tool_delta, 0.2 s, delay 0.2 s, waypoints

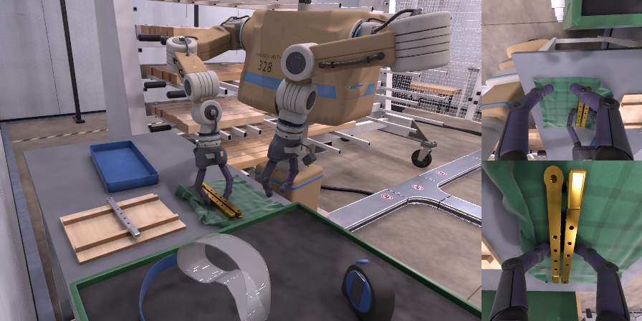R -49 442 810, 14 97 -20, 82 0 57, 37, tips 0 -27 147, 0 27 147. L 104 361 715, -8 99 11, -81 0 -59, 25, tips 0 21 146, 0 -21 146. Base. Camera 459, 2 37 93, 100 -5 0

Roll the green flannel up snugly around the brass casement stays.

R500500500500500500505t500498500i500503500 L500500500499500501499t500499500i500500500 B500500500
